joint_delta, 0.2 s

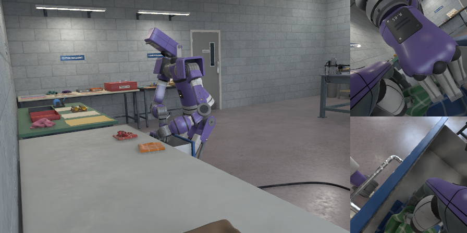R joints 43 4 -73 97 -158 91 162, 241 85 708, 3 -49 -87, -5 87 -49, 0, tips 18 49 120, 20 63 125, 4 60 125, -13 56 122. L joints 21 33 -24 88 -79 63 81, 324 89 708, 3 -49 -87, -4 87 -49, 0, tips 18 -48 120, 22 -62 125, 4 -59 124, -12 -56 121. Torso joints 444. Base. Camera 1135 1906 1257, -47 -86 -18, -87 48 -5

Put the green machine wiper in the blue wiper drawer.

R500494498486498491498500t502519490i500479492m500492496r500500500 L501499502488505504488500t501480490i498520492m501508497r500500500 B500500500
